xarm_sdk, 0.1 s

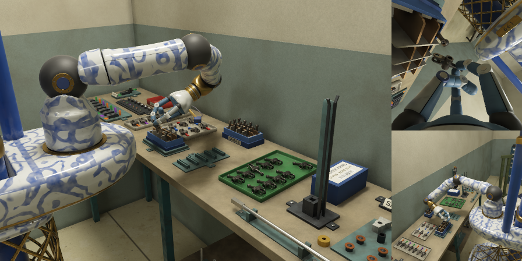R 383 159 109, -86 15 -49, -51 -15 85, 15, tips 0 29 102, 7 2 143, -9 3 144. Base. Camera -178 -898 539, 53 77 -37, 81 -58 -4
arm.set_servo_cartesian([383.0, 158.7, 108.8, 120.1, 11.8, -93.4])
arm.set_gripper_position(87)
arm.move_thumb(0.0, 28.7, 102.5)
arm.move_index(7.1, 2.1, 142.7)
arm.move_middle(-9.3, 2.6, 143.5)
base.move(0.0, 0.0, 0.0)

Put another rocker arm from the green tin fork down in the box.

arm.set_servo_cartesian([386.8, 158.2, 100.1, 119.5, 12.1, -94.9])
arm.set_gripper_position(0)
arm.move_thumb(0.0, 26.7, 104.0)
arm.move_index(1.1, 2.1, 140.2)
arm.move_middle(-4.3, 2.6, 141.5)
base.move(0.1, 0.2, 0.0)
